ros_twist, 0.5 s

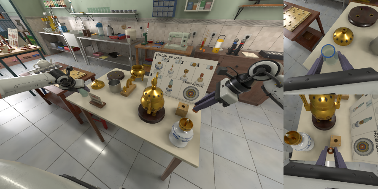R 558 -148 122, 12 42 -90, 97 -26 1, 27. L 558 625 41, 53 29 -80, 48 -88 0, 58. Base. Camera 151 26 490, 72 23 -65, 30 -95 0

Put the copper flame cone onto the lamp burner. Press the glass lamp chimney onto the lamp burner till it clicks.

right_twist: {linear: {x: -0.150, y: 0.071, z: 0.151}, angular: {x: 0.00, y: -0.01, z: -0.31}}
right_gripper: {position: 0.017}
left_twist: {linear: {x: 0.000, y: 0.000, z: 0.000}, angular: {x: 0.00, y: 0.00, z: 0.00}}
left_gripper: {position: 0.047}
cmd_vel: {linear: {x: 0.000, y: 0.000}, angular: {z: 0.000}}
